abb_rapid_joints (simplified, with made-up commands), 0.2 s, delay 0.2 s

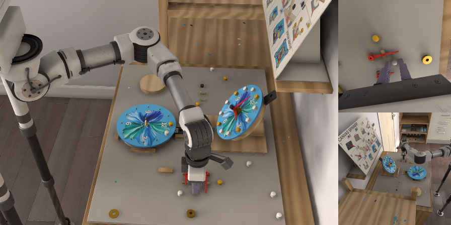R joints -31 91 99 102 91 81 -67, 720 -170 33, 1 -1 -100, -7 -100 0, 24. Torso joints 628. Base. Camera 658 -942 1089, -1 72 -70, 100 1 -1
MoveAbsJ [-31.0,91.3,98.6,101.6,90.7,81.0,-66.8], v10, fine, tool0;
g_MoveTo 23.7;
Set_torso [628.1];
Set_base [0.0,0.0,0.0];

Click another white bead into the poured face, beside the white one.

MoveAbsJ [-30.9,90.8,99.1,101.5,91.2,80.5,-66.8], v10, fine, tool0;
g_MoveTo 0.0;
